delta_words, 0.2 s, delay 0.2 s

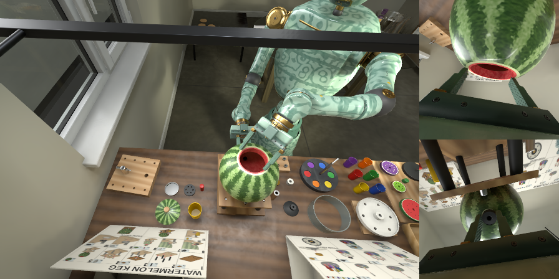R 157 686 413, -3 -1 -100, 100 1 -3, 31. L 154 538 302, -54 68 -49, 68 1 -74, 92. Base. Camera 877, 1 83 56, 100 -1 0

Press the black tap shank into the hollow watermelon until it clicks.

R left 3 near 11 tipaway 0 close 14 L down 19 near 3 tipaway 1 tipright 2 close 1 B500500500
